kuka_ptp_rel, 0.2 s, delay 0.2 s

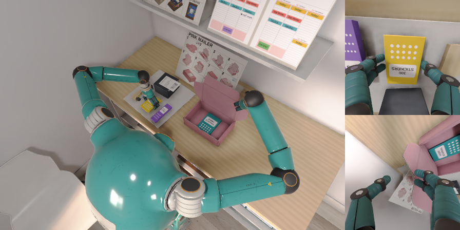R joints 80 60 -45 106 72 -79 -85, 574 -147 254, 48 25 -84, -76 60 -25, 50, tips 0 -34 145, 12 33 147, -12 33 147. L joints 49 85 -53 116 80 -72 -49, 381 364 32, 0 0 -100, 5 100 0, 74, tips 0 47 146, 12 -44 146, -12 -44 146. Torso joints 460. Base. Camera -91 -382 1190, 35 42 -84, 66 -74 -9

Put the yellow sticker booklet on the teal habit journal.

R: GRIP(50.6)
L: GRIP(55.5)
L: SET_thumb({thumb_x 0.0, thumb_y -11.7, thumb_z -1.0})
L: SET_index({index_x 0.0, index_y 5.8, index_z -0.9})
L: SET_middle({middle_x 0.0, middle_y 5.8, middle_z -0.9})
